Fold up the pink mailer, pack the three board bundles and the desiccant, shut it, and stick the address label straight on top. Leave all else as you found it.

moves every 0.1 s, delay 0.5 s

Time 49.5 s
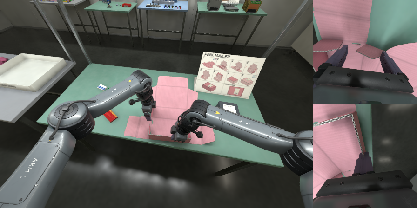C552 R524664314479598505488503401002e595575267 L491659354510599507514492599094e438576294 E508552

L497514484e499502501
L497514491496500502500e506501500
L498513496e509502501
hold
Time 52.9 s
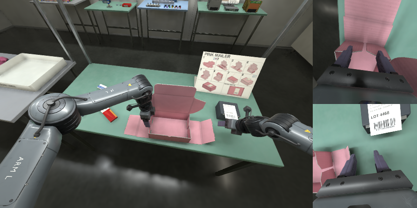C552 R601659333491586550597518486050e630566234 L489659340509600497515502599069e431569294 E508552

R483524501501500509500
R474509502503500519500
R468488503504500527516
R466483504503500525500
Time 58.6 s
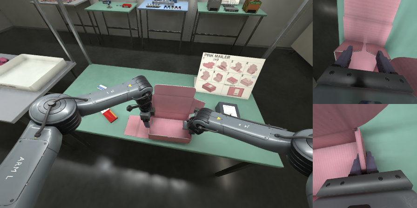C552 R552674339508590544599498487015e595572267 L489660340509600497515502599069e431570294 E508552

R503517495 L492491497501505501500e494487499
R503514495e502505499 L483475498505513501488e481472497
R503511496 L471477500512526502500
R503509496 L460493501518536503480
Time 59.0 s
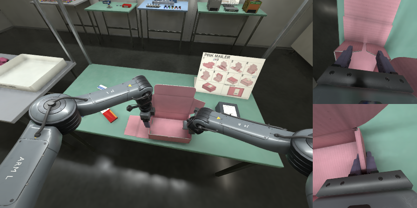C552 R552674339508590543599498487015e595572267 L489659340509600497515502599069e431570294 E508552

R503508496 L455503502520541505500
L454505507519542508500
L453509512517541512500
L452513515516540516500
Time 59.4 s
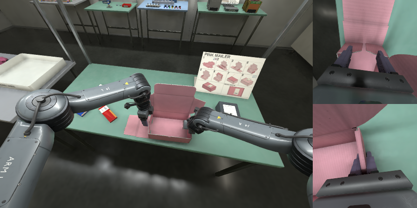C552 R552673339508590543599498487015e595571267 L486653341508600501525497597070e427563293 E508552

L452515517515540518500e471506487
L454519517514538518500e469516486
L465531512511529515500e474528488
L478540507507518510500e486533494
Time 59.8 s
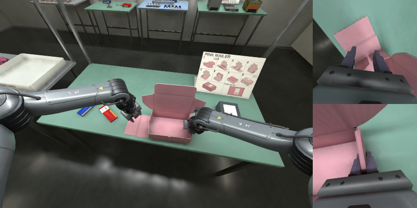C552 R552673339508589544599498487015e595571267 L467652344508597525575478563050e405557288 E508552

L490529502503509505500e495521499
L498510499501503501500e499505500
hold
R502510497
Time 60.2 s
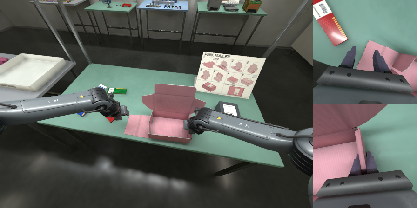C552 R552673339508589544599498486015e595571267 L446658352504590543600493505050e391560281 E508552

hold
hold
L500502497
L501503496
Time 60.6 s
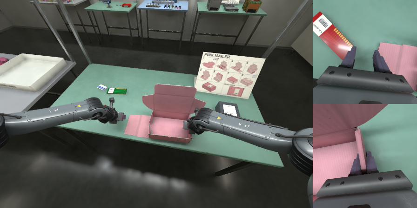C552 R552673339508589544599497486015e595571267 L440669355504587549599503487050e388569280 E508552

hold
hold
L500502497
L501508497
L502514498
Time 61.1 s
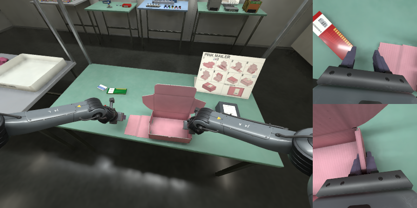C552 R552673338508590544599498487015e595571267 L440669354504587548599502487050e388569280 E508552

L503516498500501500500
L503515498
L505510497
L508504497
L510502497
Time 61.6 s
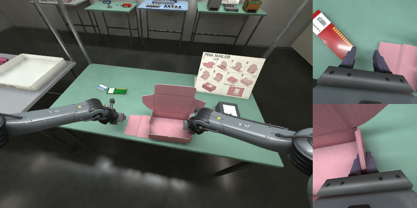C552 R552673338508590544599498487015e595571267 L440671354504587548599502487050e388569280 E508552

L511501497
L509497497500500497500
L509491497499500493500
L508488496498501488500
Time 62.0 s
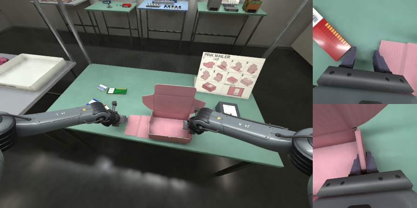C552 R552673338508590544599497487015e595571267 L442676354504587548599502487050e390572281 E508552

L509487496498501483500
L513487496497501480500
L518486496497501478500
L524484495497500477500
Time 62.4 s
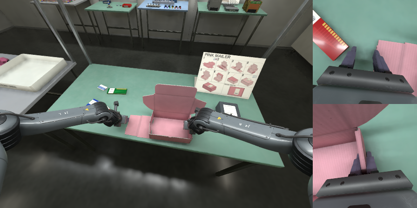C552 R553674338508590543599497486015e595571267 L444676354504587549599502487049e391573282 E508552

L529482493497500476517
L535486493497501478500e494506494
L538493492497501480527
L541496492497500481500
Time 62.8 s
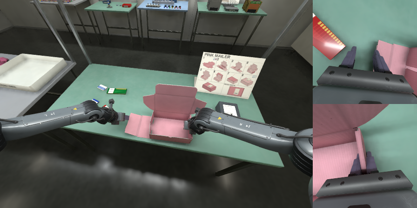C552 R553674338508590543599497486015e596571267 L446670353523586546597481487049e383572277 E508552

L542496492498500482500
L541495492499500486500
L539495493499500491500
L538494493e516503512
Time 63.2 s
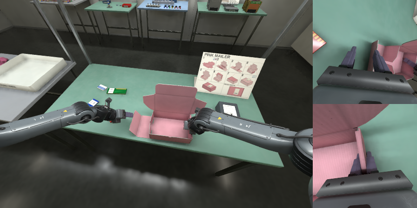C552 R553673338508590543599498486015e595571267 L457662352550576542586450488049e378575272 E508552

L537493493e518498514
L533493493500501503500
L529494494500501507495
L522495495501500510500
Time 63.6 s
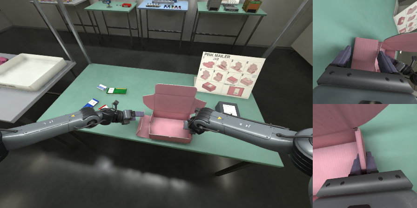C552 R553673338508590543599497487015e595571267 L475660349568562540570429490076e380581274 E508552

L515498496502500510500
L507500497501500506500
L501500499
L498501499500500501500
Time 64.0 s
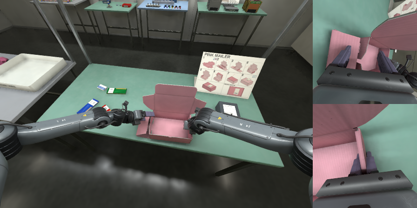C552 R553673338508590544599497487015e595571267 L490657347568561540569429490076e387581279 E508552

hold
L499501498
hold
hold
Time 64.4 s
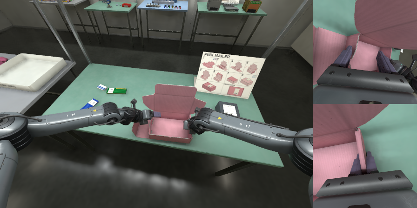C552 R553673338508590544599497487015e595571267 L498655346561568541578438489071e395577284 E508552

hold
hold
hold
hold
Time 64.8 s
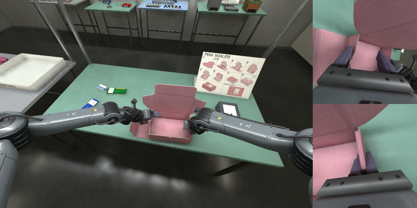C552 R553673338508590544599497487015e595571267 L498655346560569541578438489071e395577284 E508552

L479491500500499506485
L460481501501499512479
Re502505499 L451482503501500512500e479475488
L449491503501500509500e477483485
L449496503501500506500e476491483
L451502502500500505494e478495483
L465514497500500503500
L480527491500500502500
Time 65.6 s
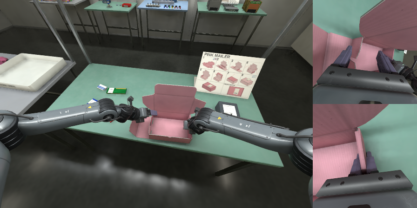C552 R553673338508590544599497487015e595571267 L490651347554573542583445489071e391572282 E508552

L494532489
L503530491
L507525493
L506519496
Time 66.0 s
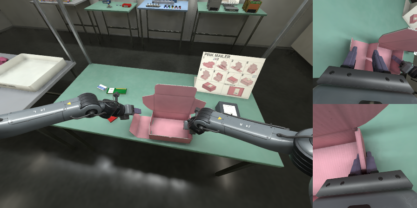C552 R553673338508590544599497487015e595571267 L468648349546578543588455488044e381567275 E508552

L504511498
hold
hold
L499500498500500500460
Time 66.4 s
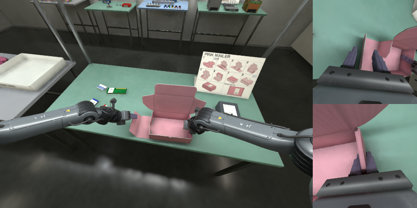C552 R553673338508590544599497487014e595571267 L464660346544579543589456488044e379572274 E508552

L499500498500500500460
L499501498500500500460
L499501498
L499501498500500500467
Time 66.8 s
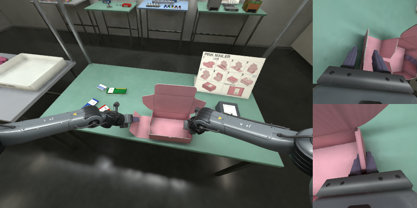C552 R553673338508590544599497487014e595571267 L466665346544578543589456488044e381575275 E508552

hold
hold
hold
hold
hold
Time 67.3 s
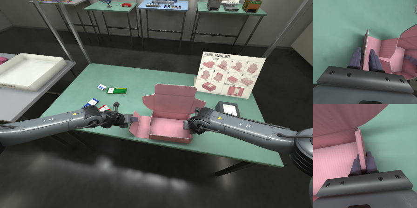C552 R553673338508590544599497487014e595571267 L466665346544578543589456488019e381575275 E508552

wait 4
L500497498500500502500
L501493498500500504500
L503488497500500505500
L505486497500500506500
L509484497501500508500e514484510
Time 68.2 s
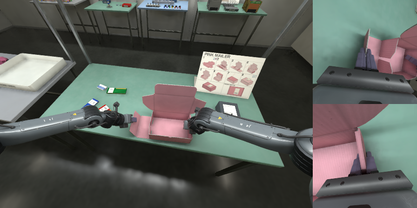C552 R553673338508590544599497487014e595571267 L466665346544578544589456488005e381575275 E508552

L511482496501500509500e518481512
L514480496501500510500
L517481496501500510500
L521482496501501510500
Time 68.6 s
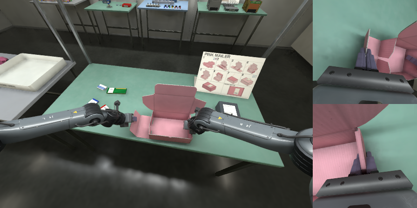C552 R553673338508590544599497487015e595571267 L467662346540580544591461488005e383573276 E508552

L523484495501501510500
L525486495501500511500
L525489494502500511500
L525492494502501510500
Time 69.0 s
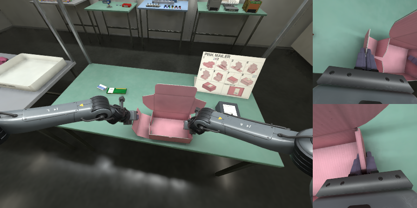C552 R553673338508589544599497488015e596570267 L471654345527585546596475488005e390565282 E508552

L524495495501501509500
L522498495501500507500
L518500496501500506500
L510501497
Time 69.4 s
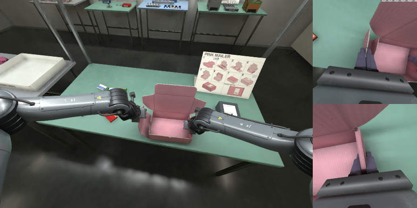C552 R553673338508589544599497487015e596570267 L480646344513587547599492488005e406558288 E508552

hold
L500502498
hold
L501502498500501500540
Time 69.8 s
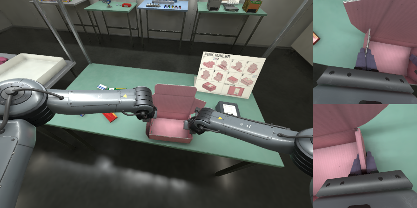C552 R553673338508589544599497488015e595570267 L490643342500587549599507488005e425554292 E508552

L500502498500501499540
L500501498500500499540
L500501498500500499540
L500501498500500499540
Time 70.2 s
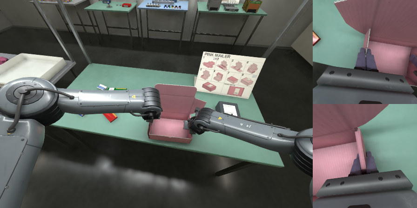C552 R553673338508589544599497488014e596570267 L493643342497587549599510488005e429554292 E508552

L499501498500500500540
L499501498500500500540
L499501498500500500530
L499501498
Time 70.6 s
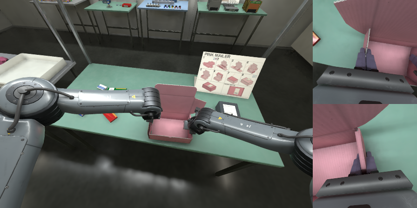C552 R553673338508589544599497488014e596570267 L493643342497587549599510488005e429554292 E508552

hold
hold
hold
L498499499500500499500
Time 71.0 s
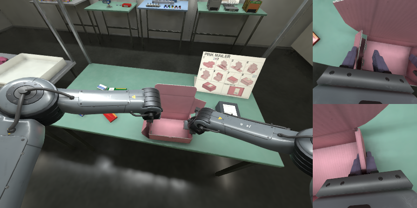C552 R553673338508589544599497488014e595570267 L493643342498587549599510488054e429554292 E508552

L492488506499500491500e472494496
L483478513498500483500e445494490
L470480513497500481500e432500484
L461490507497501483500
L457495504498501485500
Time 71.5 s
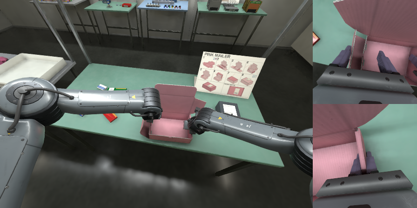C552 R553673338508589544599497488014e595570267 L493643342497587549599510488076e429554292 E508552

L456498504498500485500
L458504503498500485500
L461512503498500485500
L466523502498500485500
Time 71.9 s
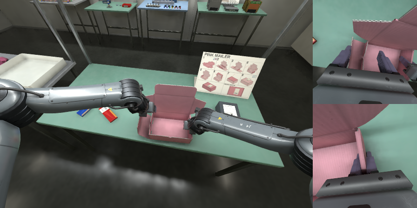C552 R553673338508589544599497487015e596571267 L486637347515587547599490488076e410553288 E508552

L472528502499500486500e476519479
L483520500499500492500e488511489
L494507499
L499501499
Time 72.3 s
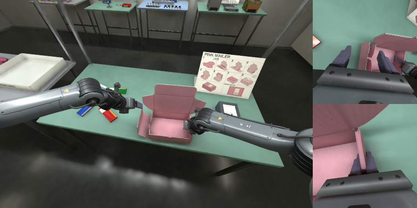C552 R553673338508589544599497487014e596571267 L467635349535583544594467488076e384560277 E508552

hold
L499504497
L499518497
L502533497500499498500
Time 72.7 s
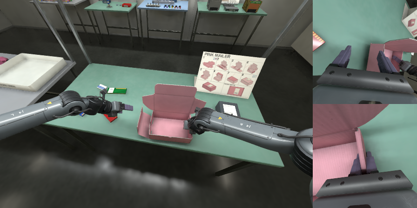C552 R553673338508589544599497487014e596571267 L456645351549576542586450489076e373568268 E508552

L516536495499499492500
L530530494498500486500
L537522493498500483500
L537514493498500484500
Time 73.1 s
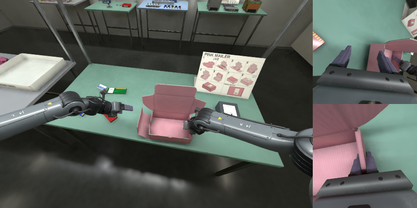C552 R553673338508589544599497487014e595571267 L456645351550576543586450489076e373569268 E508552

L539505493499500489500e514514510
L539498493500500494500e515505512
L538491493500500497500
L535489494
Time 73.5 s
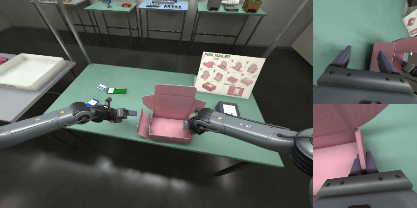C552 R553673338508589544599497488014e595571267 L463659350558570541580441490076e376577270 E508552

L532487494500501504500
L527489495501501508496
L520493496501500510500
L514497496501500511500
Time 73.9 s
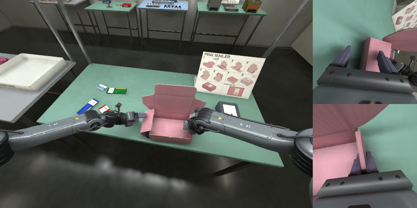C552 R553673338508589544599497488015e595571267 L480661348569560541568427491076e382584274 E508552

L508498497501500507500
hold
hold
hold
